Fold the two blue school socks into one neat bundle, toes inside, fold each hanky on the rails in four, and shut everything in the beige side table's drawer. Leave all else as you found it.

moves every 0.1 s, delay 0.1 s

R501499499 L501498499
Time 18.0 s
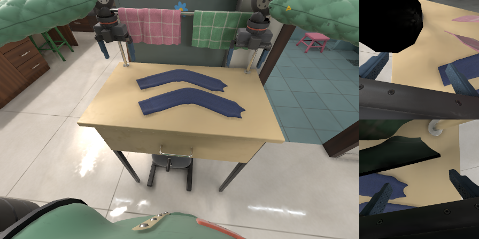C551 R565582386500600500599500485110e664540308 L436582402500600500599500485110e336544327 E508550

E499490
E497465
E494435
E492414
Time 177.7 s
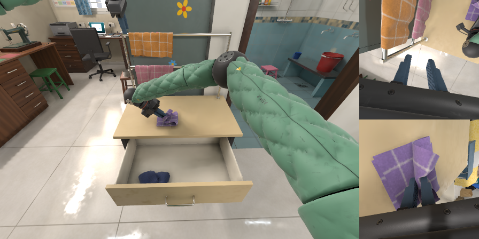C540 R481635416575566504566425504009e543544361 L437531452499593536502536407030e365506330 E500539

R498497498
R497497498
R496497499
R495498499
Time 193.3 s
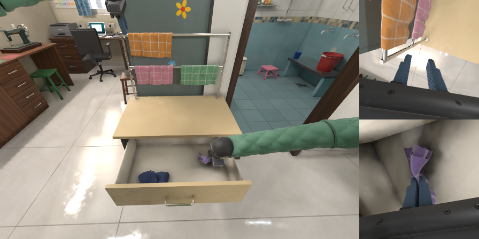C540 R544669365499592540502540408003e659572319 L436531452499593536502536407030e363507331 E500539

R500514484498500500500e498509501
R500514484497500500500e499510500
R501514484496501500500e498510500
R501514484496501500500e498508501
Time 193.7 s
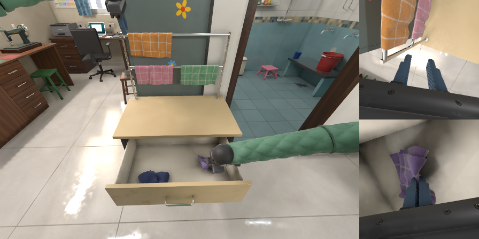C540 R544676359499593536502536407003e659576318 L436531452499593536502536407030e363506331 E500539

R500512486497500500500
R500512486497500500500
R500508490
R500505493499500500500
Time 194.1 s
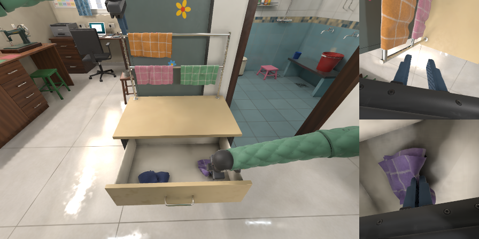C540 R544681353499595532502532405003e658578318 L436531452499593536502536407030e363507331 E500539

R500501496
hold
hold
hold
hold
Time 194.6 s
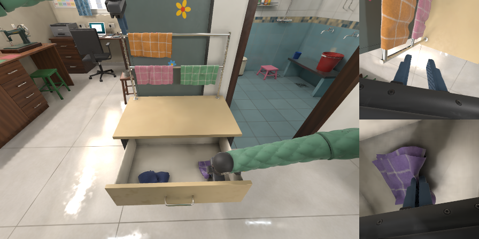C540 R544682352499595532502532405003e658579318 L436531452499593536502536407030e363507331 E500539

hold
R499499499
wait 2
R500499500
hold
R500499499499500500510
R500498498495500500509
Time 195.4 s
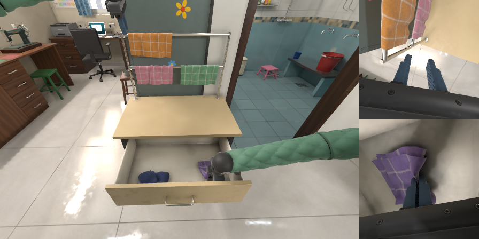C540 R544682352499595531502531405003e658579318 L436531452499593536502536407030e363507331 E500539

R500497497491500500521
R500497496489500500500
R499499494489500500524
R499499493489500499500
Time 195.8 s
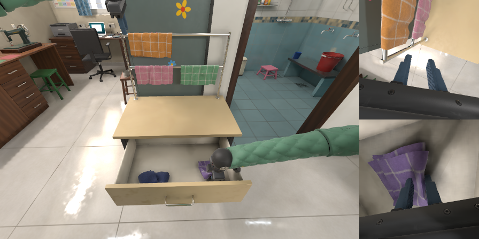C540 R544682351499598519502519402034e657576320 L436531452499593536502536407030e363507331 E500539

R500499493490500499512
R500498492492500500500e495495506
R500497493495500500504
R500495495
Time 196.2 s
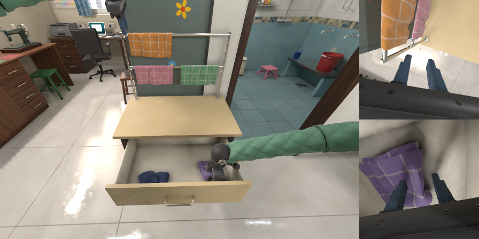C540 R544682348500600506502506400052e656574321 L436531452499593536502536407030e363506331 E500539

R500492497499500500500
R500487499
R500482500
R500480502
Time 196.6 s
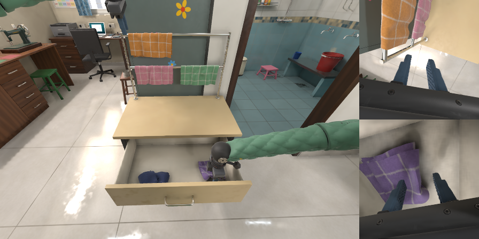C540 R544678347500600505502505400052e657572321 L436531452499593536502536407030e363507331 E500539

R500478505500500500497
R500475507501500500500
R500470509e500484502
R499467510502500500497e498483503
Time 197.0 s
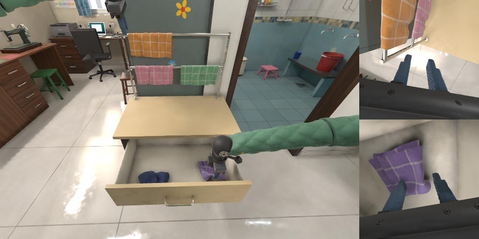C540 R544669350499600506502506400049e659567320 L436531452499593536502536407030e363507331 E500539

R497467510502500500493e499484503
R496467510502500500500e497485504
R495469510
R494473508502500500500
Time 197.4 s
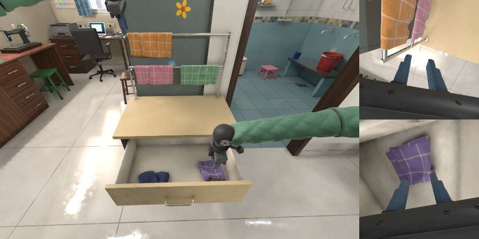C540 R543655355499600508502508400042e659559320 L436530452499593536502536407030e363506331 E500539

R495480506
R497488503
R499494501500500500497
hold
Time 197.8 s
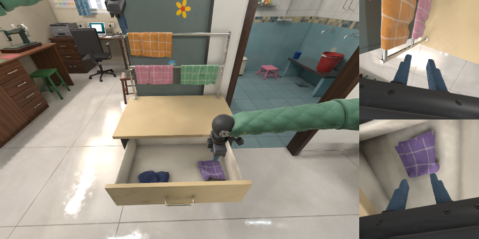C540 R541648357499600510502510401042e658557321 L436530452499593536502536407030e363506331 E500539

hold
hold
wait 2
R499493500501500500500
R498486501502500500497
